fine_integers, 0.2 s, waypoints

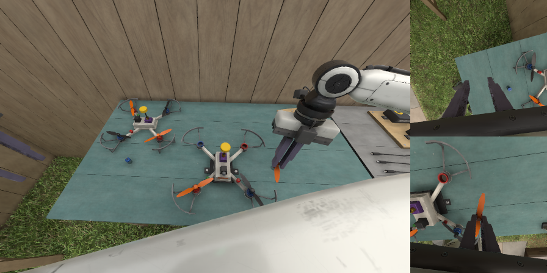R 275 -289 115, -21 12 -97, -51 -86 0, 12. L 380 380 199, 0 0 -100, 92 -38 0, 45. Base. Camera 142 -17 515, 58 -14 -80, -23 -97 0
27497,-28863,11466,-29461,8129,3667,1176,37993,38001,19938,26104,17464,69,4458,0,0,0

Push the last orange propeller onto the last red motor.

32666,-26485,12368,-29424,8181,3547,33,37966,38019,19899,26098,17461,58,4458,-13,-1,-4
